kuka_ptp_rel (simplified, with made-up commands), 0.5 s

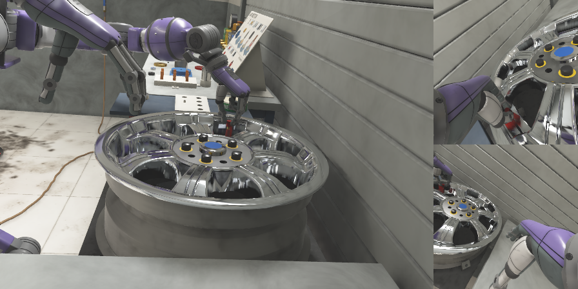R joints 147 84 -72 128 91 -93 43, 418 -310 1043, 0 0 -100, 100 0 0, 96, tips 15 -12 123, 21 106 124, 4 106 125, -13 107 122. L joints 117 36 -74 76 75 -64 10, 679 135 879, 0 0 -100, -87 50 0, 0, tips 17 -35 124, 16 -58 125, 7 -44 66, -10 -42 57. Torso joints 290. Base. Camera 525 -830 1197, 12 92 -37, 99 -9 10

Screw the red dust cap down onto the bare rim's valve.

R: PTP_REL {A1 0.03, A2 -0.09, A3 0.02, A4 0.01, A5 0.00, A6 -0.06, A7 0.09}
L: PTP_REL {A1 -0.15, A2 -8.63, A3 7.12, A4 -22.95, A5 19.69, A6 -12.23, A7 -50.14}
L: GRIP(0.6)
L: SET_thumb({thumb_x -1.3, thumb_y -0.1, thumb_z 0.0})
L: SET_index({index_x 0.1, index_y 1.2, index_z -0.6})
L: SET_middle({middle_x 0.1, middle_y -1.1, middle_z -1.9})
L: SET_ring({ring_x 0.0, ring_y -1.6, ring_z -0.5})
